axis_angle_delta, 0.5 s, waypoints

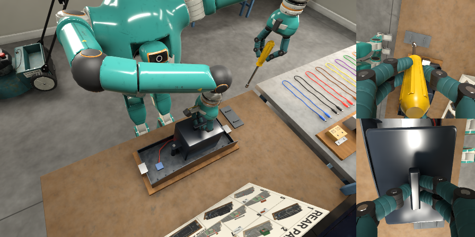R 454 38 190, -4 -1 -100, -100 0 4, 7, tips 0 -13 144, 12 11 146, -12 11 146. L 391 318 364, 0 0 -100, 99 16 0, 13, tips 0 16 145, 12 -12 145, -12 -16 145. Base. Camera 704 -227 742, -46 31 -83, 47 88 6

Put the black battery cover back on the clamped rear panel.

right position: -0.1 0.0 -0.2; rotation: 0.94 -0.19 0.30 0.1; gripper: 0.0; thumb: 0.0 3.5 -2.2; index: 0.0 -2.8 -1.5; middle: 0.0 -3.4 -2.2
left position: 0.0 0.0 0.0; gripper: 0.0; thumb: 0.0 -1.9 -0.9; index: 0.0 1.0 -0.4; middle: 0.0 2.1 -1.0
base: 0.0 0.0 0.0
